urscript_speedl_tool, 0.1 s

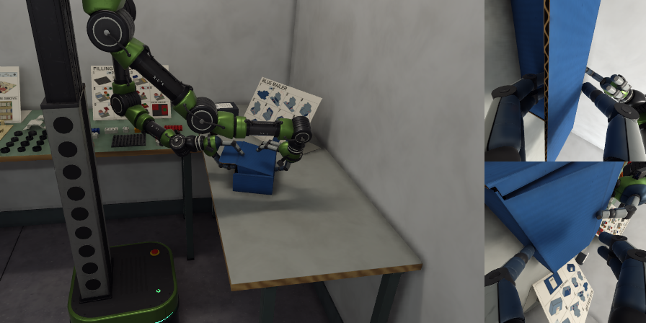R 132 696 1373, -60 55 57, -64 -77 7, 96, tips 0 -56 146, 12 57 147, -12 57 147. L 3 718 1401, 88 46 -10, 46 -89 -5, 46, tips 0 33 145, 12 -30 147, -12 -30 147. Base. Camera 1613, 2 46 89, 100 -4 0

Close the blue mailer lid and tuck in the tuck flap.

speedl(in_tool([0.000, 0.000, 0.000, 0.00, 0.00, 0.00]), a=5) # right
rq_move(58) # right
set_thumb([0.000, 0.000, 0.000]) # right
set_index([0.000, 0.000, 0.000]) # right
set_middle([0.000, 0.000, 0.000]) # right
speedl(in_tool([-0.003, -0.001, 0.004, -0.04, -0.01, 0.00]), a=5) # left
rq_move(162) # left
set_thumb([0.000, -0.010, 0.003]) # left
set_index([0.000, 0.000, 0.000]) # left
set_middle([0.000, 0.000, 0.000]) # left
set_base([0.000, 0.000, 0.00])
